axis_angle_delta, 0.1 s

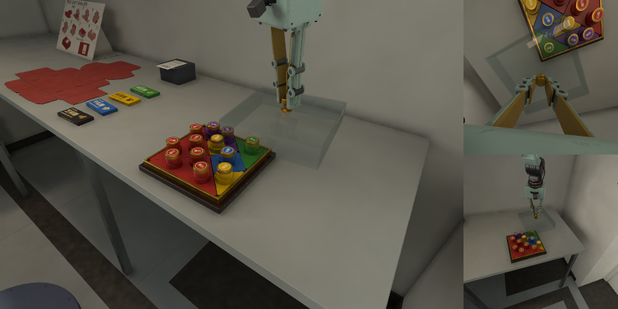R 756 -490 996, 16 -9 -98, 44 90 -1, 27. Base. Camera 203 -744 1236, 65 50 -57, 61 -79 1

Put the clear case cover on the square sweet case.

position: -5.2 4.3 0.1; rotation: 0.42 0.69 -0.59 2.5; gripper: 1.7
base: 0.0 0.0 0.0
